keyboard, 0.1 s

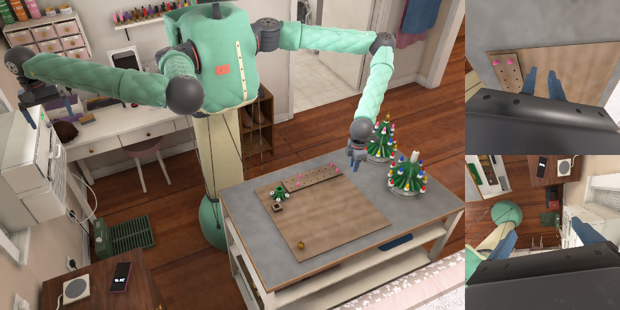R -664 583 932, 0 100 0, -88 0 -47, 110. L 450 1043 1085, 0 100 0, 7 0 -100, 24. Base. Camera 1977, -6 65 76, 100 9 0

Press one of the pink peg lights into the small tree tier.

L> a23 f6 w1 e1
